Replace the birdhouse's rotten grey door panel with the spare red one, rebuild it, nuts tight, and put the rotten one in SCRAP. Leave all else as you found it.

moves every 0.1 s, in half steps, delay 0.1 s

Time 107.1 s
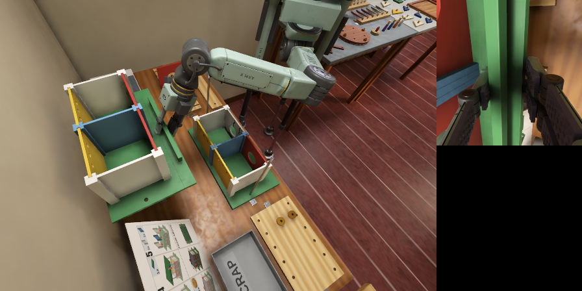C557 R469637343461589478579545543034e580604366

R503582501
R501584502e521554488
R501582502
R500580500
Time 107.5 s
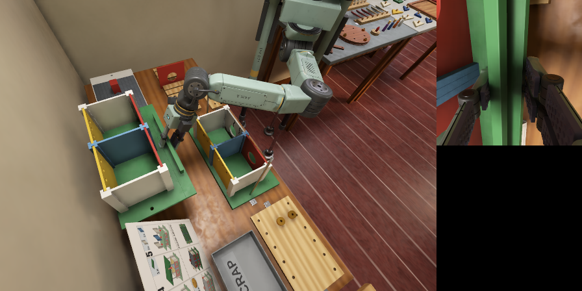C557 R469654343461589478578545543034e582612364

R502580499
R503580501
R501578502
R499564503
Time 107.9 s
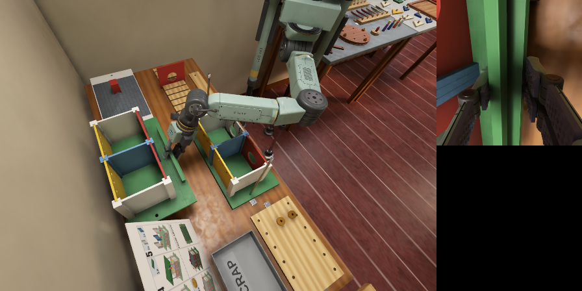C557 R469674343461589478579545543034e583621363

R501548502
R503530501
R502516499
R500510500
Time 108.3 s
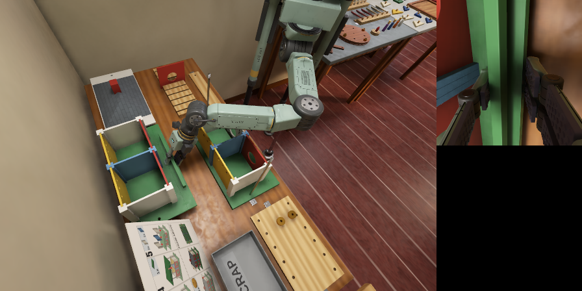C557 R469685343461590478579545543034e584628363

R500510500
R500508500
R500506500495500509500
hold
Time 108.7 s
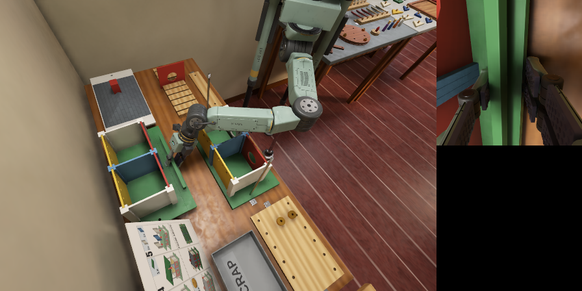C557 R469688343460589478578546543033e584630363

R500502500499500503517
R500500500
hold
hold
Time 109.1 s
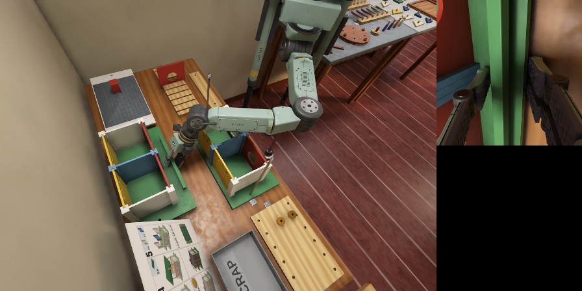C557 R469688343459589478578546543045e584630363

R502502499498500501500
hold
R500500500
hold
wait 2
